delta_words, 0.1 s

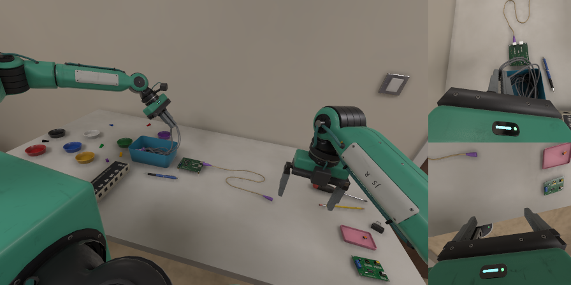R 270 359 382, 0 100 0, 95 0 -31, 110. L -141 389 799, 64 76 -2, -37 30 -88, 7. Base. Camera 1346, 5 50 86, 100 -10 0

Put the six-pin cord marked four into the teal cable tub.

R left 1 up 1 near 1 tipaway 0 L left 41 down 18 away 8 tipaway 1 ccw 16 tipleft 1 open 1 B500500500
